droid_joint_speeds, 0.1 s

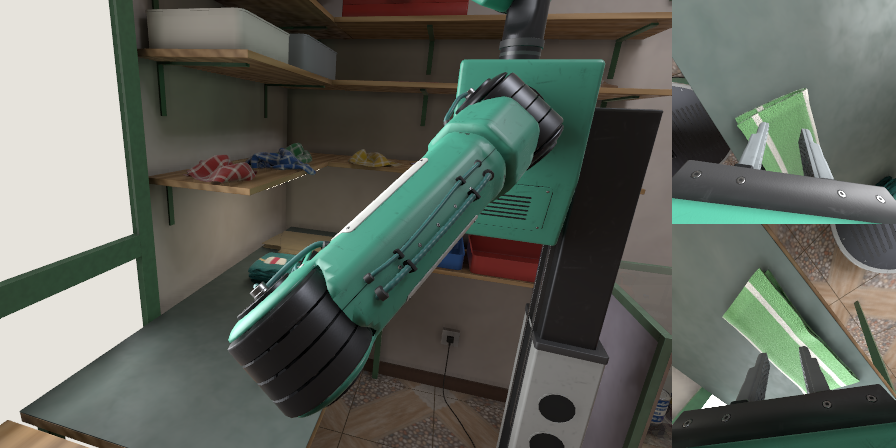R joints 28 15 -79 113 9 -97 18, 385 35 908, 38 4 -93, -83 46 -32, 37. L joints 39 56 -84 125 26 -67 -35, 413 214 906, 33 -9 -94, 86 -39 34, 37. Torso joints 824. Base. Camera 107 832 1387, 32 -90 -28, -94 -35 5

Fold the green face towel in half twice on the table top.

[-0.05, -0.30, 0.12, -0.26, 0.07, -0.19, 0.42, 0.67, 0.42, 0.01, -0.20, -0.26, 0.80, 0.29, -0.86, 0.64, -0.003, 0.000, 0.000, 0.00]
